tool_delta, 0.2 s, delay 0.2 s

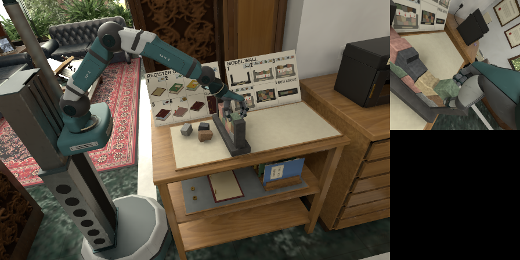R 119 561 836, 5 98 -19, 97 -1 24, 35, tips 15 19 124, 24 70 125, 7 70 126. Base. Camera 733, -6 59 81, 99 11 0

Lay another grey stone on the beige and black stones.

R515479461495504505532t500486500i500517500m500518500
